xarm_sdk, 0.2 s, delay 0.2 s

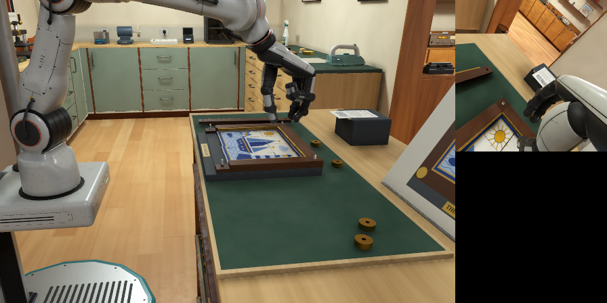R 698 -91 95, 2 -2 -100, 96 29 1, 38, tips 22 37 177, 34 96 178, 9 96 178, -14 57 89, -30 56 83. Base. Camera 428 -999 346, 12 93 -36, 99 -13 1
arm.set_servo_cartesian([698.1, -91.3, 95.2, 179.3, 1.4, 106.8])
arm.set_gripper_position(240)
arm.move_thumb(21.6, 36.6, 176.7)
arm.move_index(33.8, 96.4, 178.0)
arm.move_middle(8.8, 96.3, 178.3)
arm.move_ring(-13.7, 56.9, 89.4)
arm.move_little(-30.3, 55.5, 83.5)
base.move(0.0, 0.0, 0.0)

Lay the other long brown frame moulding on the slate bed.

arm.set_servo_cartesian([669.8, -10.4, 98.4, 179.6, 0.6, 133.9])
arm.move_thumb(21.8, 36.6, 176.7)
arm.move_index(33.8, 96.4, 178.6)
arm.move_ring(-13.7, 57.0, 93.6)
arm.move_little(-30.0, 55.6, 84.1)
base.move(0.0, 0.1, 0.0)
